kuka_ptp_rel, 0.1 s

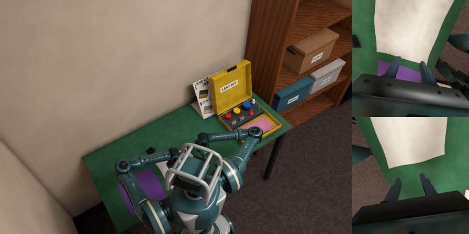R joints 81 67 -87 132 77 -85 -26, 360 -245 132, 13 0 -99, 99 1 13, 50. L joints 97 7 -102 106 86 -79 11, 360 -45 131, 13 1 -99, -99 -1 -13, 50. Torso joints 434. Base. Camera -513 313 1764, 58 -27 -77, -50 -87 -7

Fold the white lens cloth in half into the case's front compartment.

R: PTP_REL {A1 0.05, A2 -0.20, A3 0.01, A4 0.01, A5 0.00, A6 -0.14, A7 0.19}
L: PTP_REL {A1 0.00, A2 0.19, A3 0.00, A4 0.17, A5 -0.04, A6 0.06, A7 -0.01}
SET_base({forward 0.0, left 4.9, turn_left 0.01})
